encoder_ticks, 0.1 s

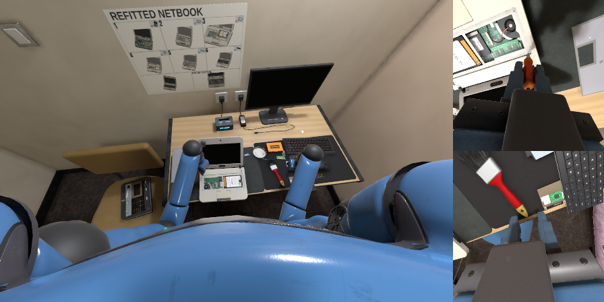R joints 29 -4 114 0 -110 -18, 361 -367 855, 0 0 -100, -18 -98 0, 30. L joints -18 1 110 0 -111 168, 417 104 863, 0 0 -100, 51 86 0, 20. Torso joints 705. Base. Head -5 60. Camera 96 -5 1614, 49 -4 -87, -8 -100 0
2373,1997,3350,2051,796,1844,30,1839,2062,3297,2048,785,3956,20,705,0,0,2048,1995,2733

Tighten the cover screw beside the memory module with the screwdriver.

2373,1997,3350,2051,796,1844,30,1839,2059,3294,2048,791,3956,0,705,0,0,2048,1995,2733
